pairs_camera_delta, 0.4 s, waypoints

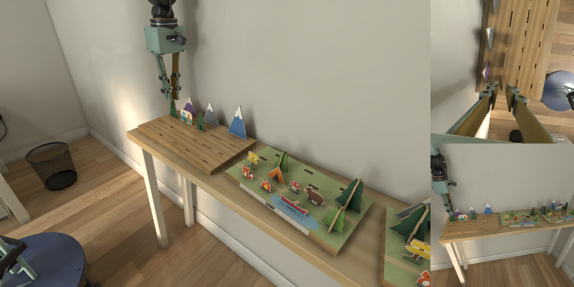R -172 -193 864, -1 84 54, -68 39 -62, 22. Camera 1184, 0 -84 -54

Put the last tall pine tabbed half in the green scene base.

position x=+0 y=+39 z=+26 rotation rx=+0.1 ry=+0.0 rz=-0.1 grip=-6
